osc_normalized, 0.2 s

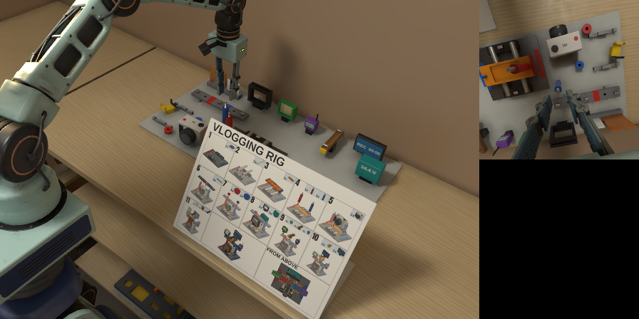R 688 18 145, 1 0 -100, -5 100 -1, 34. Base. Camera -198 -658 912, 60 41 -69, 61 -79 5

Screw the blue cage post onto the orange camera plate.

[-0.012, -0.007, -0.161, -0.002, 0.014, -0.056, 0.51, 0.000, 0.000, 0.000]
